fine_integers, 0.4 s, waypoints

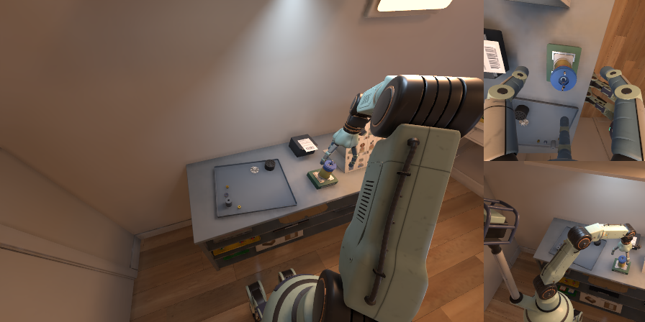R 407 -373 976, -4 2 -100, -92 40 5, 124, tips 0 -70 150, 61 35 150, -61 35 150. Base. Camera 48 187 1515, 64 -20 -74, -30 -95 0
40697,-37276,97613,17062,-26093,-628,12447,0,-7025,14999,6060,3522,14959,-6083,3538,14989,0,0,0

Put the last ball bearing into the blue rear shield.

40691,-37279,97590,16949,-26169,-631,14210,0,-8376,14622,7054,4052,14669,-7081,4065,14694,-49,51,-4
